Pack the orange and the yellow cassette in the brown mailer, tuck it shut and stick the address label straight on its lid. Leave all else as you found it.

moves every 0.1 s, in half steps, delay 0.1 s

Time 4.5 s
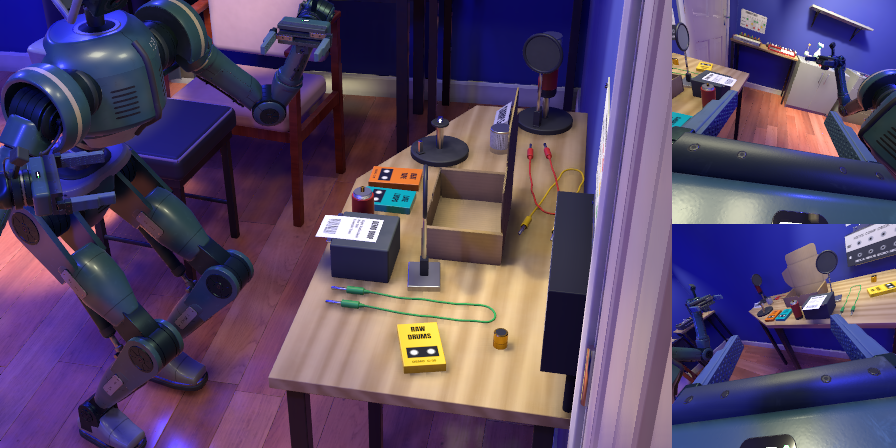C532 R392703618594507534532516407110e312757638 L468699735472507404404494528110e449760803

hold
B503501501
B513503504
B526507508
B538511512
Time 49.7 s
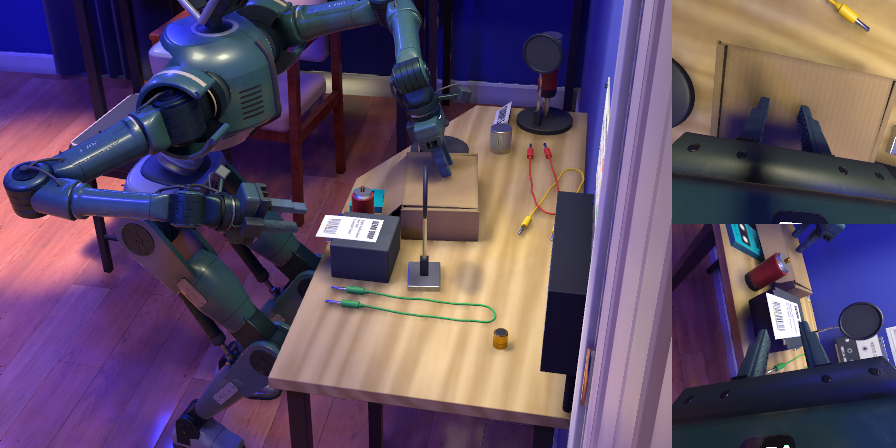C532 R474736627587534536540409488037e353714627 L548742679535593494483500401037e525681757

R502504498
hold
hold
hold
hold
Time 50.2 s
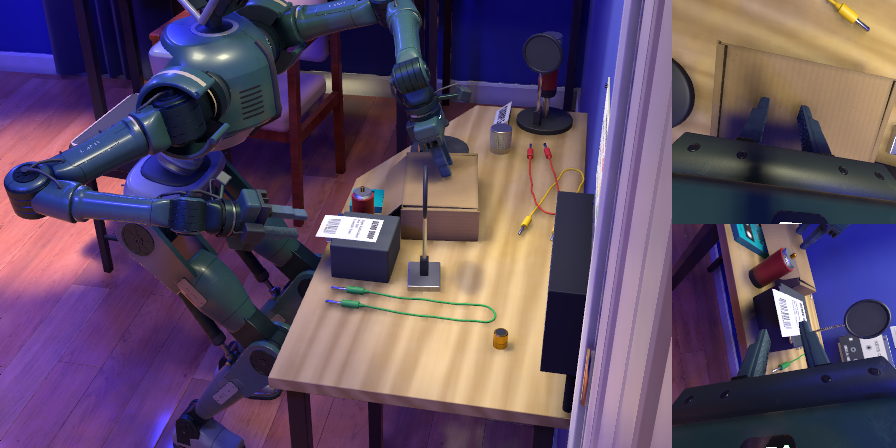C532 R473737627587535536541409489037e354714627 L548742679535593494483500401037e525681757

R504502499
hold
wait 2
L500520500
R505498497 L502508500
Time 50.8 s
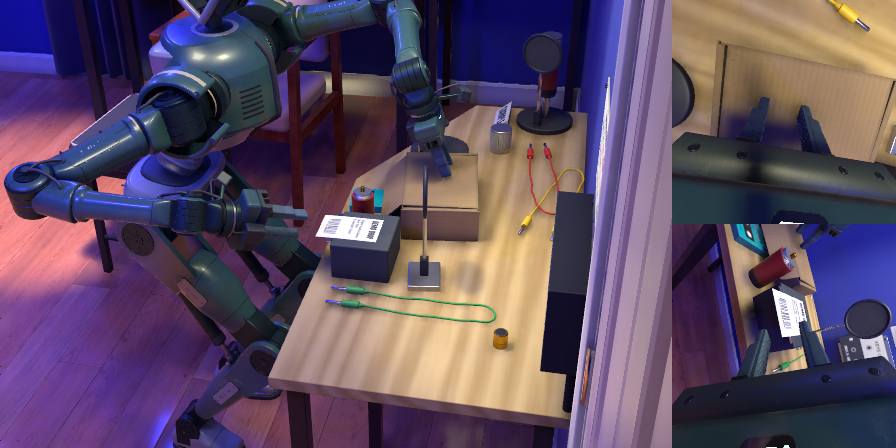C532 R474737627587535536541409489037e354714626 L548742679535593494483500401037e525681757

R518482488 L515506506499504504500
R533464480 L535506513500508502500
R554444475500498500500 L550506519500510500500
R570434479 L552506519500510500500
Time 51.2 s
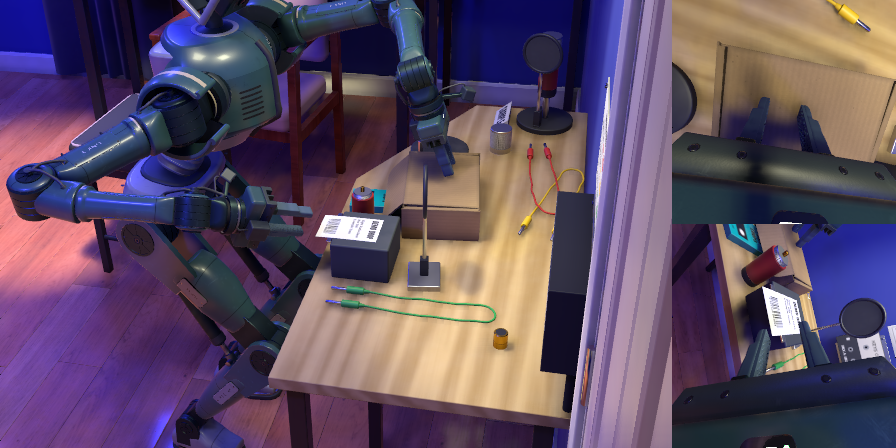C532 R478732624587535536541410489037e359712620 L551742681533594493479500402036e526682760

R582438507500498498500e570480435 L550506519500510500500
R585454540 L546502517500508500500
R581470570 L533484511
R573486585 L515462506
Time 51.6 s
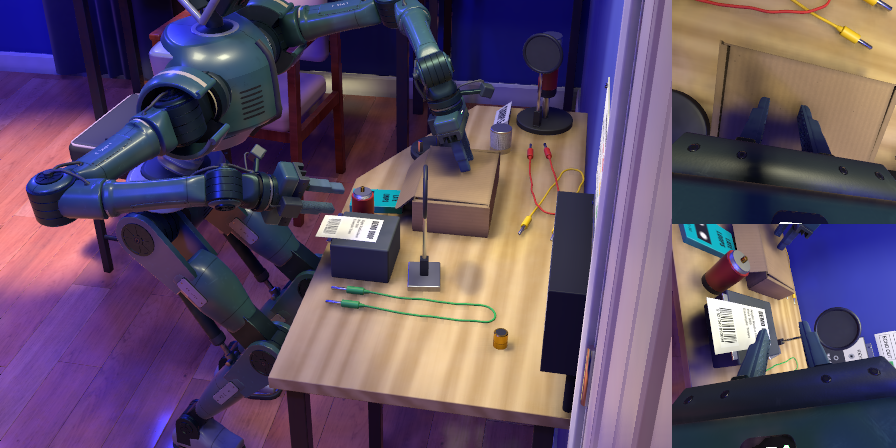C532 R495721627586535537541409490037e375706607 L560742684533594491473501404037e527683763

R568490592500498498500 L503438505498502498500
R567490596 L500430514499502496500
R568490594500498498500 L500440540497502490500e495460552
R566492594500498498504 L500456571494504483500e498462587
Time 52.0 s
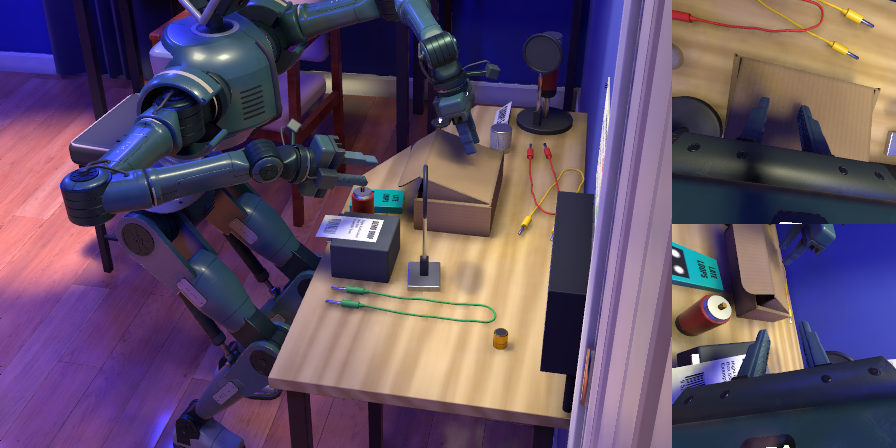C532 R510719646586535538541409490037e395703598 L561729686535593490472500404037e526676768

R561500597 L499472591493504479500
R553510600500500500515 L499484597493506477500
R540522601e621518505 L493494596492508473500
R528532603502500500521 L483502591490508468500
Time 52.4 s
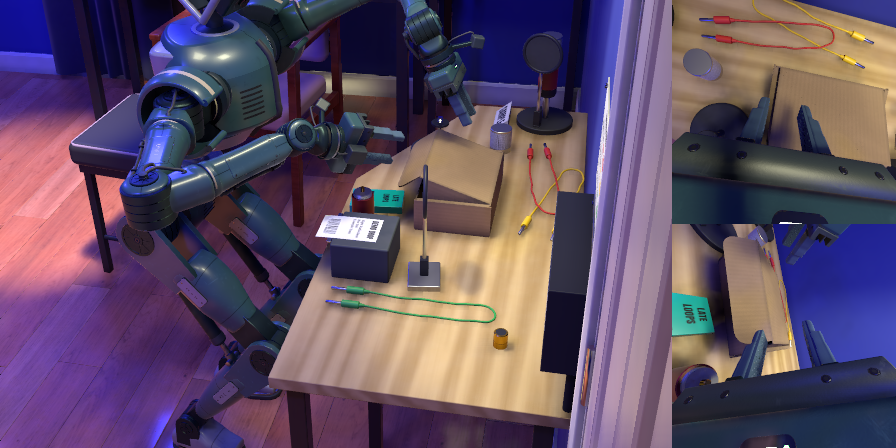C532 R522719667586534539540409491054e422705596 L561724705549586484469500405037e525673792

R514540603 L470514572487510464500
R506544598500500498517 L460524553487514464500
R503540581e584546534 L461526535488512468500
R502532561e563530529 L469520522491510477500
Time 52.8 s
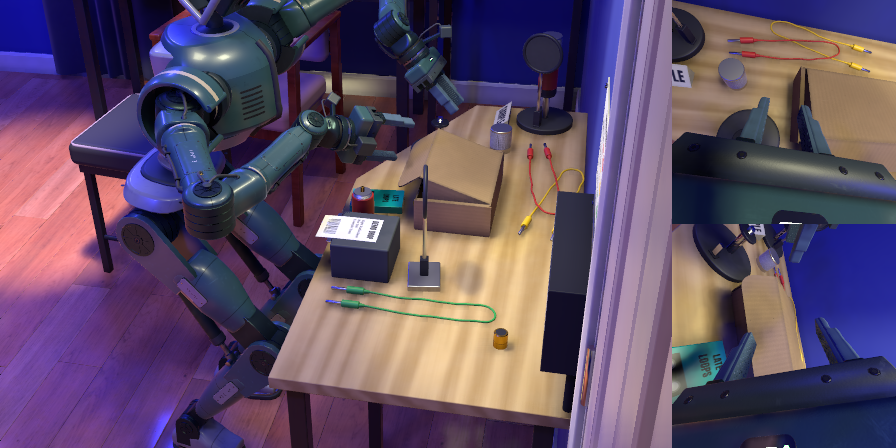C532 R525728688586533539540409491080e443715601 L555727719567569471461500408037e521677810

R502518533e534516517 L482510510496506487500
L494504503499502496500
hold
hold
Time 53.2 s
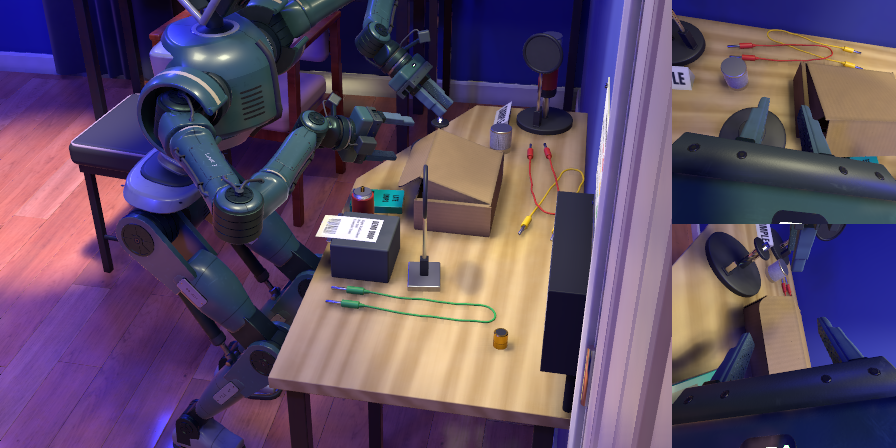C532 R525730694586533539539409491080e447717604 L552728721571562467458500409037e521679813

hold
hold
R498500500
hold
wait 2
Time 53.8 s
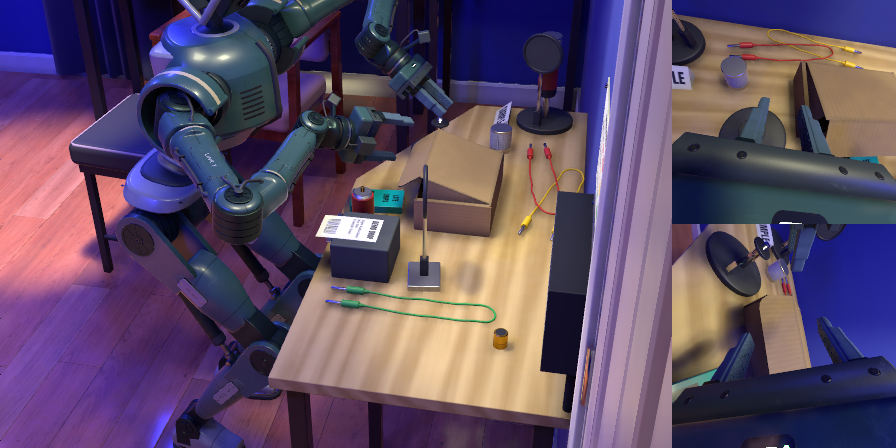C532 R525730694586533539540409491080e447717603 L552728721571562467458500409037e521679813

R514512498500504500500
R531522494500508500500
R540524491
R540512489
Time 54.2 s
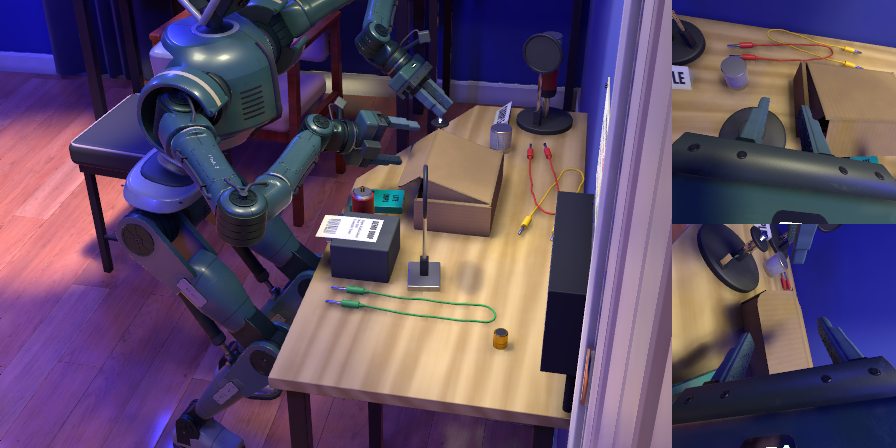C532 R530734693587533536539409489080e449719605 L552728721571562467458500409037e521679813

R532490490
R523468495
R515452496
R513444496
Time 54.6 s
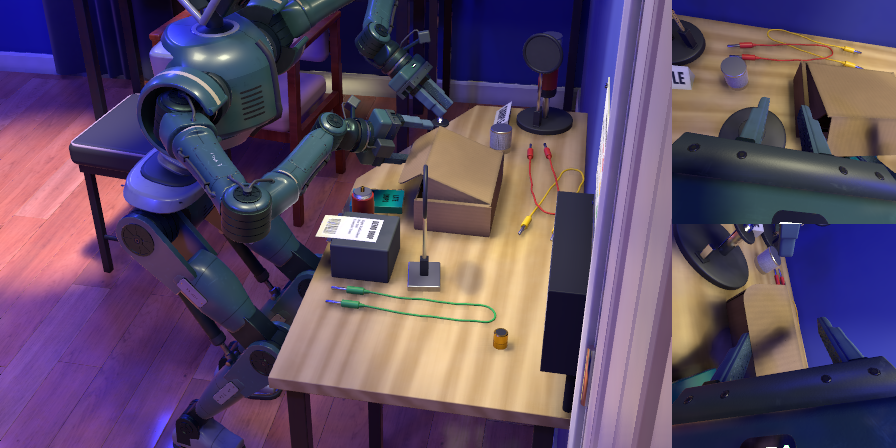C532 R535729691587533536539409489080e451716605 L552728721571562467458500409037e521679813

R513440496e508454497
R514440498e510452499
R519440497
R523444493
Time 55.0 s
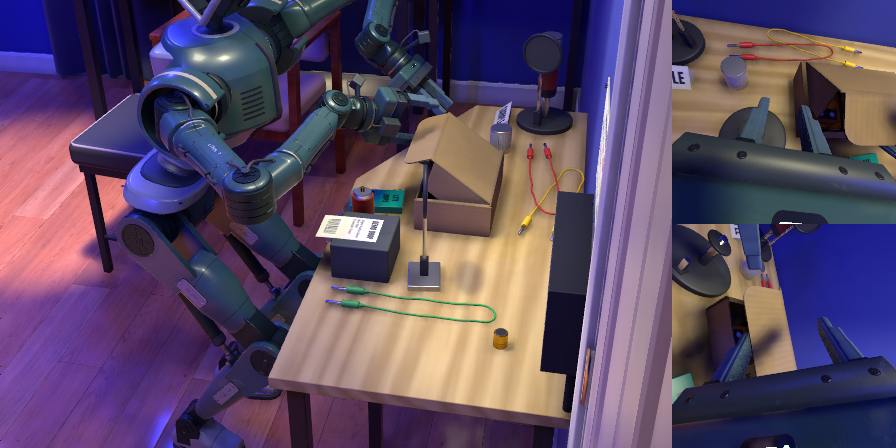C532 R538717690587534536539409490080e454706605 L552729721571562467458500409037e521680813

R527446492
R532450490
R531454492
R529460492
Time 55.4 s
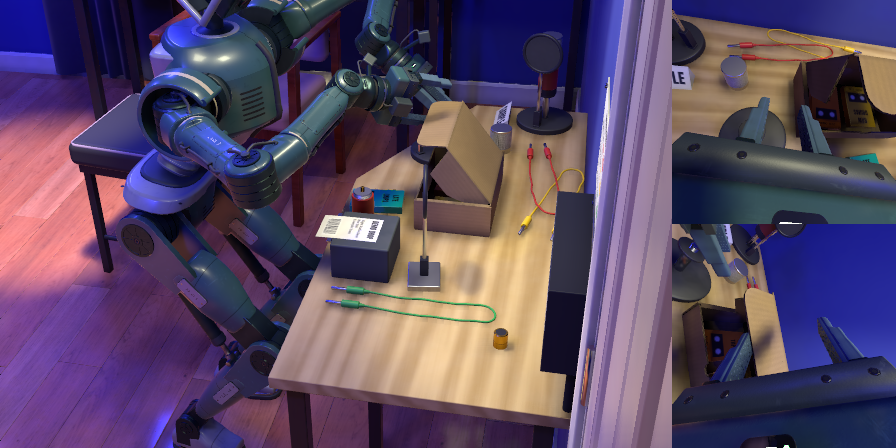C532 R545706689587534536540409490080e456700607 L552728721571562467458500409037e521680813

R517476494
hold
R500498500
hold
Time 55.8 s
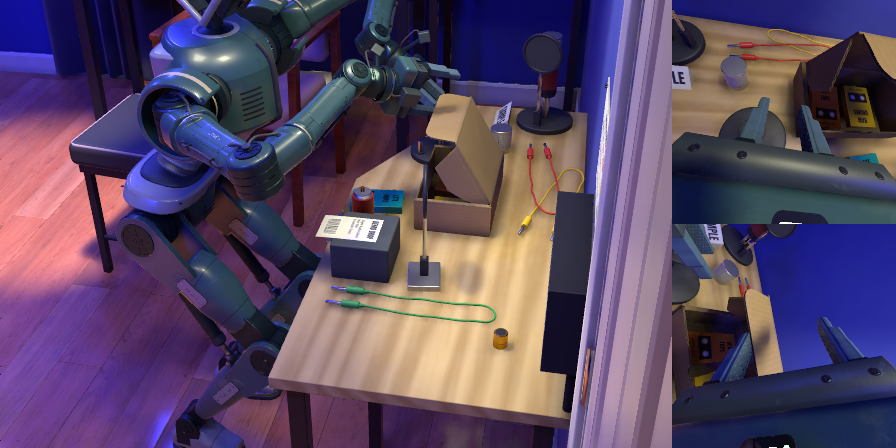C532 R547703688587534536539409490080e457698607 L552728721571562467458500409037e521680813

L500500498500500498500
L500502486497496490500e511494477
L498502473495494481497
R500502500502500500500 L495502461494490473500
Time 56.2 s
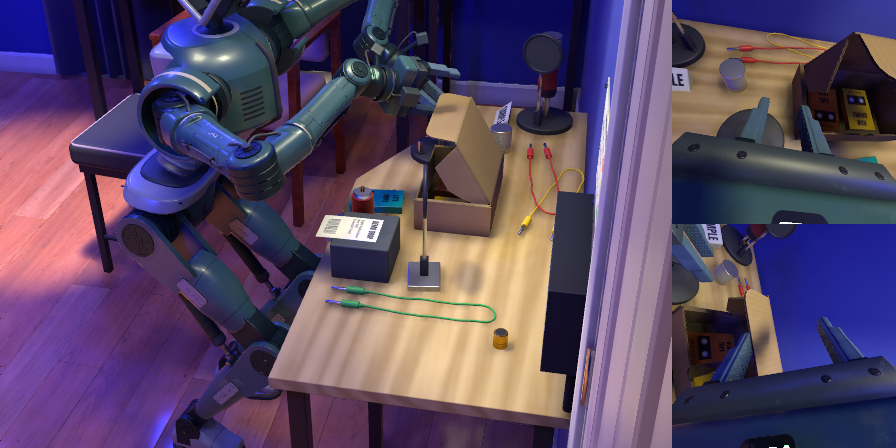C532 R547703688587533536539409490080e457698607 L551729718576556467460501409034e523679808

L496502455492490469497
L497502451491490466500
L501504452490490468500
L516508460491492477500e516516432
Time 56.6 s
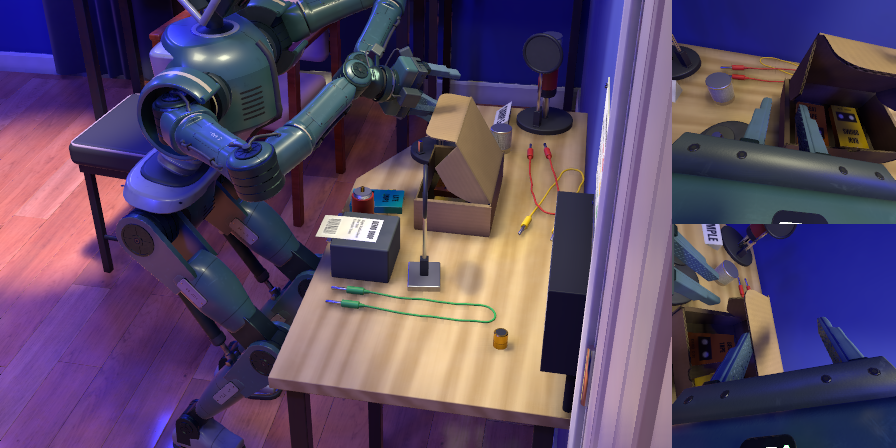C532 R547703688587533536539409489080e457698607 L551729708589535470467503406031e528682790

L534512470496496487500e508512461
R500500500 L545514480499498496500e504510484
L545516484e503512492
L544514486e502510498
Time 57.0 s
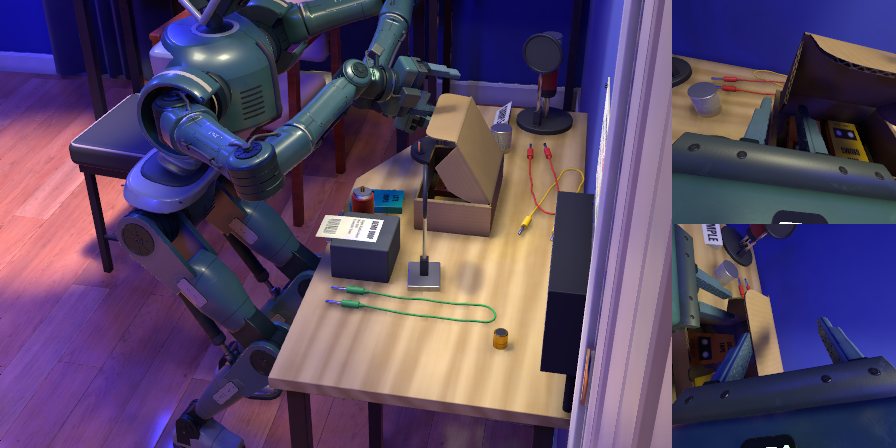C532 R547703688587533536539409489080e456698607 L559732703591529471469503405031e530685784

L538512489e502508500
L523508493
hold
hold
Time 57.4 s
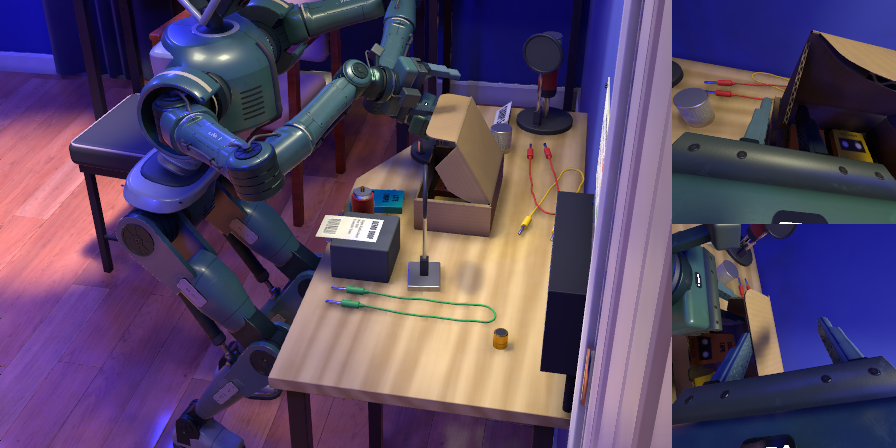C532 R547703688587533536539409489080e456698607 L564734701591530471469503405031e530686784

L500498500498500500469
hold
L500500500500500500500
hold
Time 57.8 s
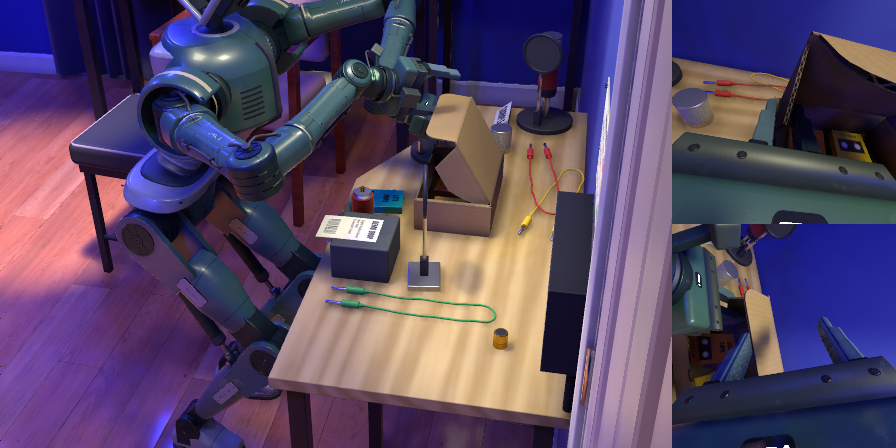C532 R547703688587533536539409489080e456698607 L564734701591529471469503405011e530686784

hold
hold
hold
hold
R478506501501500506487
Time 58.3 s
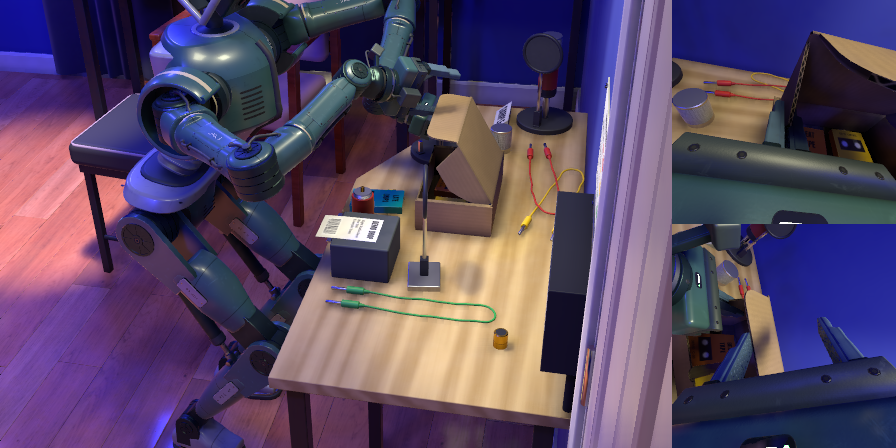C532 R547703688587533536539409489080e456698607 L564734701591530471469503405003e530686784

R458510500504500515474
R458504500507500525500
R472494498508500531475
R492488497509500536500 L500502500498498498500
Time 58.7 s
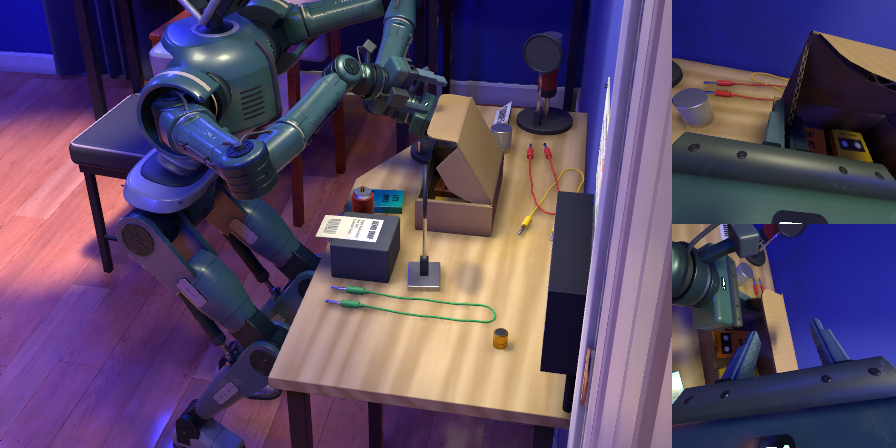C532 R539704688581545537553417485054e454695606 L564734701591530471469503405002e530686784

R508484497509500536491e516464516 L498502500497496495500
R531492494511500538500e529472524 L498504500495496493500
R546506492511500536500 L498504500495496493500
R547524493509500534500
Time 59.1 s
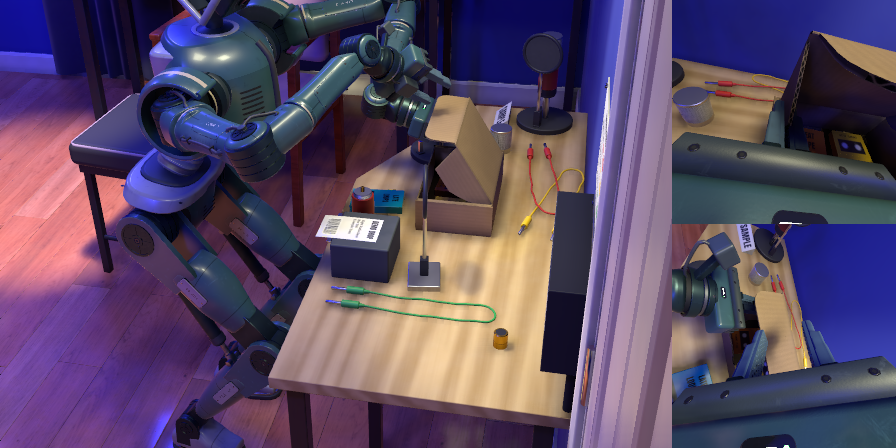C532 R545702687567562541573435480045e459689611 L564734701593525473472502404002e530688782

R539536493506500527500
R527550494504500517500
R517558494501500504500
R521558493499500496500
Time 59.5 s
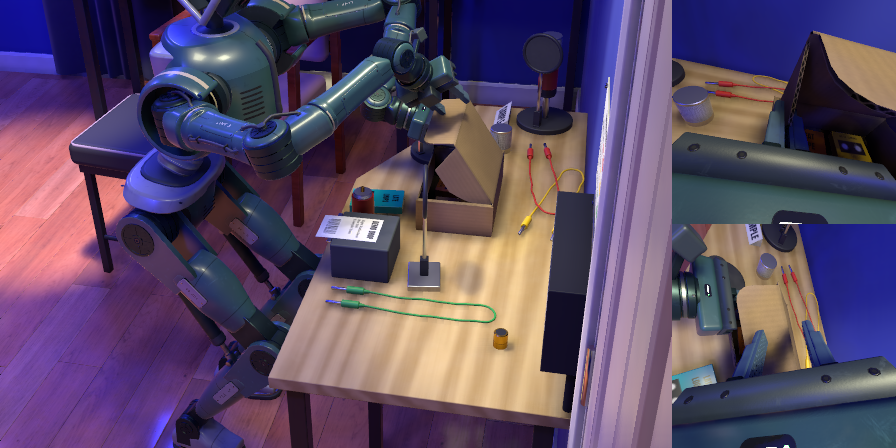C532 R551712685558569544581446478045e464693614 L564734701593524473472502404003e531688782

R532550490497502494500
R542538488497502492500
R546524486497500492500
R534510489
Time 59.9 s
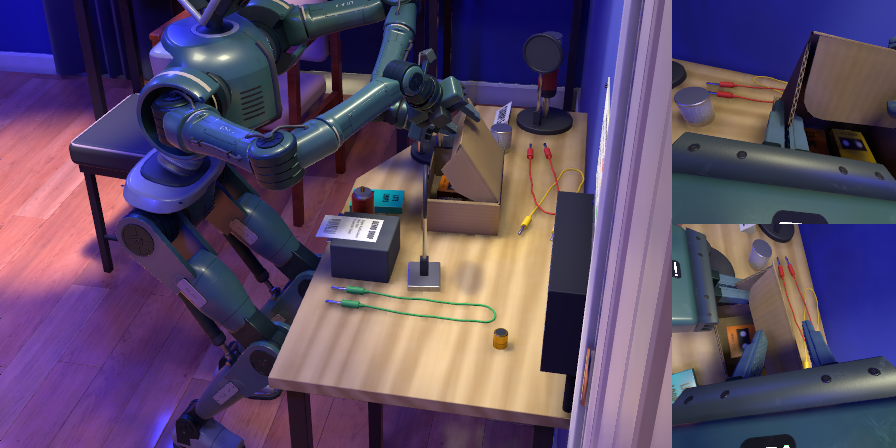C532 R558719683561566543578442479045e466698615 L564734701593524474473502404003e531688781

R515502494499500496500
L496500499
hold
hold
R496500499499498504500
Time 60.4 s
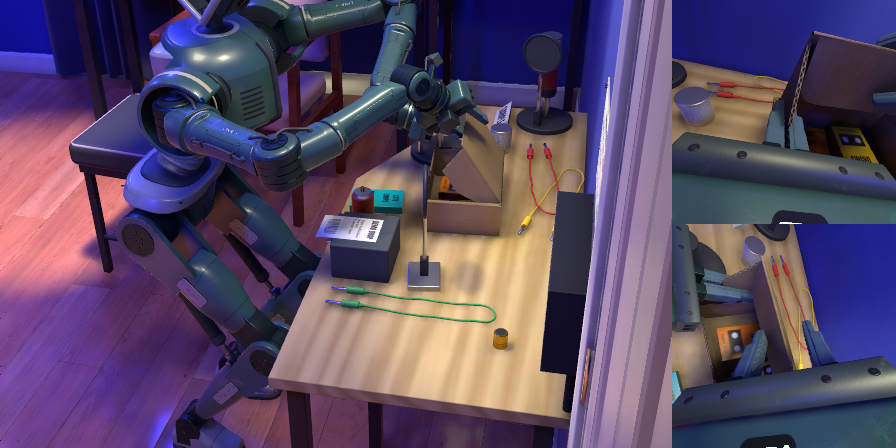C532 R560719683562566543578441479045e467698615 L564734701593525474473502404003e531688781

R488500500501492510500
R480496501504488515500
R476494501506488517500
R478490501503492519500
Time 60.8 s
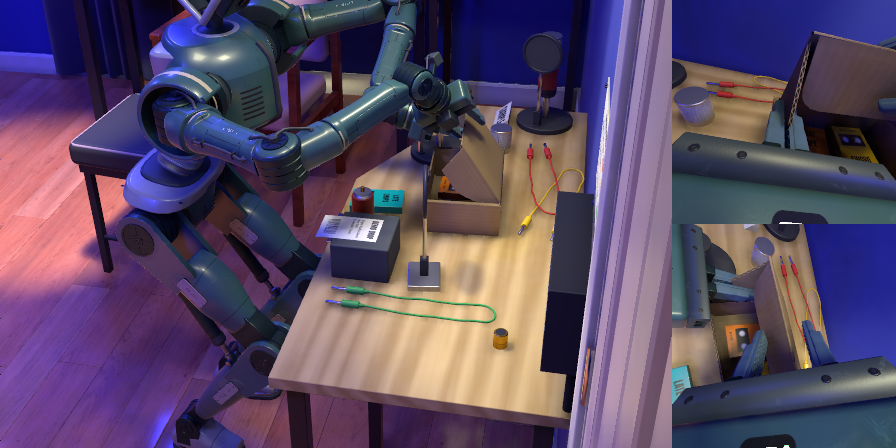C532 R557719684553570548584448483045e467698615 L564734701593525474473502404003e531688781

R484488502502496516500 L498500500498502500517
R492490503
hold
R500498500500500500500
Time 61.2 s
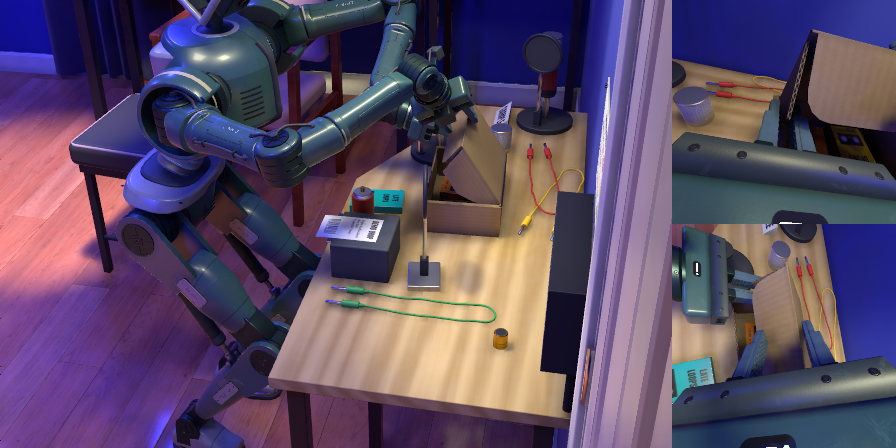C532 R554718684545574550588456485045e468697616 L563734701593524473472502404020e531688782

L496500501e500492502
L479494509500502500500e497488504
L457486516504506501500e496482514
R500502500 L440480526506508503500e493478521
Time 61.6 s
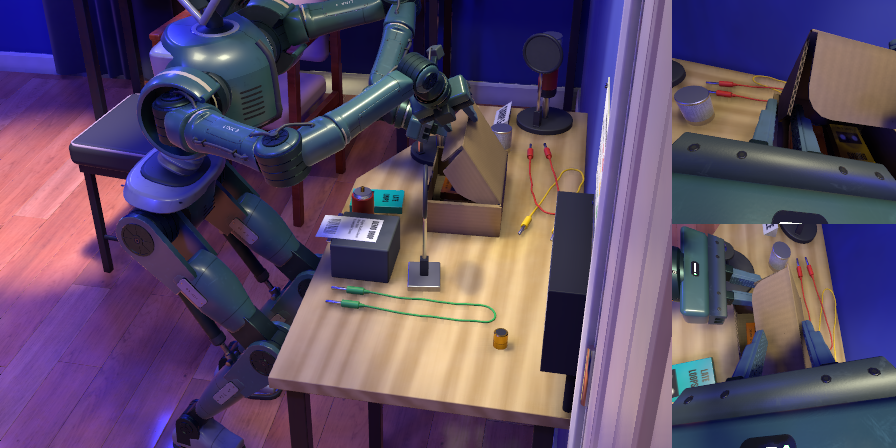C532 R554717684545574551589456485045e468697616 L560734702593524472471502404020e530686783

L433478533507508509500e491472533
L452484542509506525500
R500502500 L479490548513504540500
R492510503 L502492547513504548500
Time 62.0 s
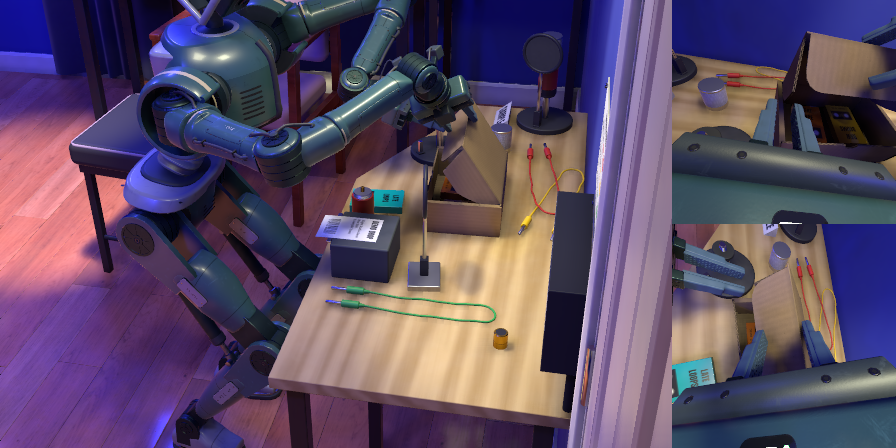C532 R554717684545573551588456485045e468697616 L549730710588537469466503406020e527680794

R481518503499500496500 L515494538511502550506e471476579
R475524505499500494500 L544492520509496548500e480482542
R475524505499500492500 L572492502512492544507e493486505
R477526503499500492500 L588494488513490540500e506492473
